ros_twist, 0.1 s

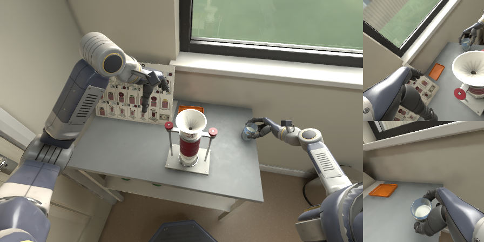R 515 -368 58, 18 68 -71, 97 -26 0, 53, tips 15 13 124, 23 80 125, 6 82 125, -10 41 66, -21 39 60. L 512 43 303, 0 0 -100, -80 60 0, 96, tips 15 13 123, 21 -106 124, 4 -106 125, -13 -107 121, -28 -101 104. Base. Head -5 52. Camera 109 -8 683, 62 -5 -79, -9 -100 0

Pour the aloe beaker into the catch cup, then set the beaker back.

right_twist: {linear: {x: 0.000, y: 0.000, z: 0.000}, angular: {x: 0.00, y: 0.00, z: 0.00}}
right_gripper: {position: 0.048}
right_thumb: {thumb_x: 0.000, thumb_y: 0.058, thumb_z: 0.000}
right_index: {index_x: 0.000, index_y: 0.000, index_z: 0.000}
right_middle: {middle_x: 0.000, middle_y: 0.021, middle_z: 0.001}
right_ring: {ring_x: 0.000, ring_y: 0.000, ring_z: -0.011}
right_little: {little_x: 0.000, little_y: 0.000, little_z: 0.000}
left_twist: {linear: {x: 0.000, y: 0.000, z: 0.000}, angular: {x: 0.00, y: 0.00, z: 0.00}}
left_gripper: {position: 0.096}
left_thumb: {thumb_x: 0.000, thumb_y: 0.000, thumb_z: 0.000}
left_index: {index_x: 0.000, index_y: 0.000, index_z: 0.000}
left_middle: {middle_x: 0.000, middle_y: 0.000, middle_z: 0.000}
left_ring: {ring_x: 0.000, ring_y: 0.000, ring_z: 0.000}
left_little: {little_x: 0.000, little_y: 0.000, little_z: 0.000}
cmd_vel: {linear: {x: 0.000, y: 0.000}, angular: {z: 0.00}}
head: {pan: 0.00, tilt: 0.00}
